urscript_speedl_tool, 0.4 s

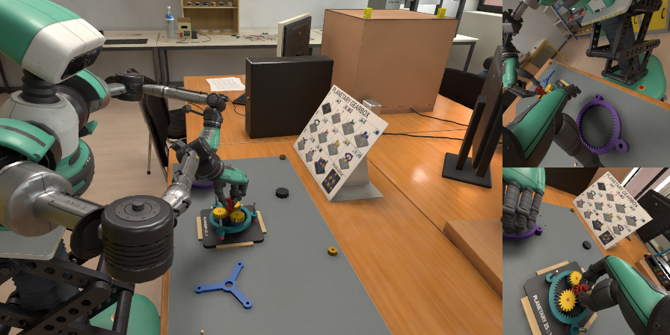R -50 547 789, 3 100 3, 74 -4 67, 9, tips 15 32 125, 23 58 125, 5 54 122, -10 43 56, -22 42 51. L -153 577 1028, -1 100 0, 24 0 97, 96, tips 15 32 111, 21 -125 111, 4 -126 113, -13 -126 109, -29 -121 89. Base. Camera 1377, 1 49 87, 100 -2 0

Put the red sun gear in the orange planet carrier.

speedl(in_tool([0.000, 0.000, -0.036, 0.00, 0.00, 0.00]), a=5) # right
rq_move(255) # right
set_thumb([0.000, 0.000, 0.000]) # right
set_index([0.000, 0.000, 0.000]) # right
set_middle([0.000, 0.000, 0.000]) # right
set_ring([0.000, 0.000, 0.000]) # right
set_little([0.000, 0.000, 0.000]) # right
speedl(in_tool([0.000, 0.000, 0.000, 0.00, 0.00, 0.00]), a=5) # left
rq_move(0) # left
set_thumb([0.000, 0.000, 0.000]) # left
set_index([0.000, 0.000, 0.000]) # left
set_middle([0.000, 0.000, 0.000]) # left
set_ring([0.000, 0.000, 0.000]) # left
set_little([0.000, 0.000, 0.000]) # left
set_base([0.000, 0.000, 0.000])
